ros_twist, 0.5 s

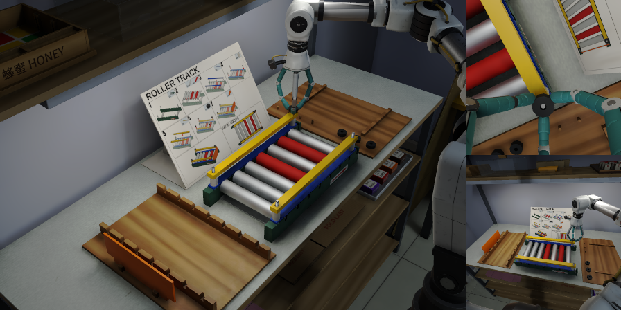R 629 -242 939, 0 0 -100, 56 -83 0, 24, tips 0 -18 198, 16 8 199, -16 10 199. Base. Camera -110 938 1815, 51 -61 -61, -77 -64 -1

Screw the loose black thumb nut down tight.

twist: {linear: {x: 0.001, y: 0.001, z: -0.001}, angular: {x: -0.01, y: -0.01, z: -2.09}}
gripper: {position: 0.009}
thumb: {thumb_x: 0.000, thumb_y: 0.002, thumb_z: 0.000}
index: {index_x: -0.004, index_y: 0.001, index_z: -0.002}
middle: {middle_x: 0.005, middle_y: -0.003, middle_z: -0.002}
cmd_vel: {linear: {x: 0.000, y: 0.000}, angular: {z: 0.000}}
